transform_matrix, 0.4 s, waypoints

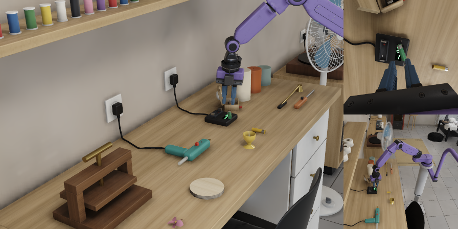R 551 228 95, 7 -4 -100, -93 -35 -6, 22. Camera -200 1686 732, 53 -76 -39, -83 -55 -4
matrix: 0.347 -0.935 0.075 0.551 -0.936 -0.350 -0.037 0.228 0.061 -0.057 -0.997 0.095; gripper: 0.022

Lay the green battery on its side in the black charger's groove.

matrix: 0.487 -0.873 0.001 0.555 -0.873 -0.487 0.001 0.214 0.000 -0.001 -1.000 0.065; gripper: 0.028
